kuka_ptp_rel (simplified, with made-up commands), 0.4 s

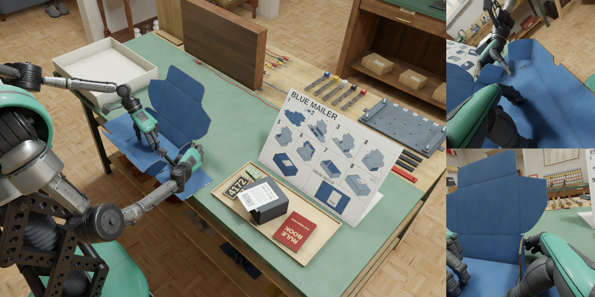R joints 12 30 -33 73 117 -19 -37, 507 -119 848, 16 76 -63, 98 -3 22, 96, tips 15 -7 124, 20 106 124, 4 103 125, -12 101 122, -28 102 103. L joints 38 26 -59 73 77 -55 -60, 448 36 837, 1 -1 -100, -9 100 -1, 76, tips 15 0 125, 24 -92 125, 6 -91 125, -10 -40 66, -21 -39 59. Torso joints 400. Base. Camera -26 -940 1847, 47 53 -71, 74 -67 0

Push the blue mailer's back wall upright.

R: PTP_REL {A1 -2.79, A2 -2.18, A3 3.66, A4 0.96, A5 0.25, A6 -0.04, A7 -6.15}
R: GRIP(93.5)
R: SET_thumb({thumb_x 0.1, thumb_y -12.4, thumb_z -2.5})
R: SET_index({index_x 0.9, index_y 1.4, index_z -1.2})
R: SET_middle({middle_x 0.0, middle_y 3.2, middle_z -1.0})
R: SET_ring({ring_x 0.0, ring_y 2.3, ring_z 0.1})
R: SET_little({little_x -0.1, little_y 1.3, little_z -1.0})
L: PTP_REL {A1 0.02, A2 -0.03, A3 -0.01, A4 -0.05, A5 0.01, A6 -0.01, A7 -0.01}
L: GRIP(65.7)
L: SET_thumb({thumb_x -1.4, thumb_y -12.6, thumb_z 1.1})
L: SET_index({index_x 0.1, index_y 5.8, index_z 1.0})
L: SET_middle({middle_x 0.4, middle_y 5.3, middle_z -1.0})
L: SET_ring({ring_x -0.6, ring_y 0.1, ring_z -2.1})
L: SET_little({little_x -0.8, little_y -1.0, little_z -2.0})
